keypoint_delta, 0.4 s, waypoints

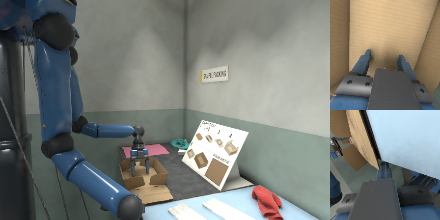R -133 467 740, -13 53 84, 8 85 -53, 0. L -137 444 1044, 8 97 -24, -95 0 -30, 69. Base. Camera 462, 0 10 100, 100 1 0

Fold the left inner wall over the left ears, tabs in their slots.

R501473508500498501501505496 L500511501493500498502501499 B499500500
